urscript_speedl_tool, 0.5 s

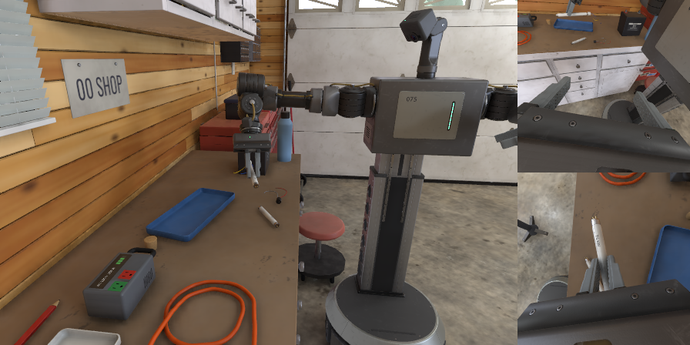R -17 325 886, 5 85 -52, -99 -2 -12, 15. L 650 208 821, -78 48 41, 50 8 86, 110. Camera 492, 0 34 94, 100 0 0

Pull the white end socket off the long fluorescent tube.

speedl(in_tool([0.081, -0.232, 0.007, 0.49, 0.26, -1.03]), a=5) # right
rq_move(234) # right
speedl(in_tool([0.000, -0.017, 0.011, 0.01, -0.02, -0.13]), a=5) # left
rq_move(19) # left
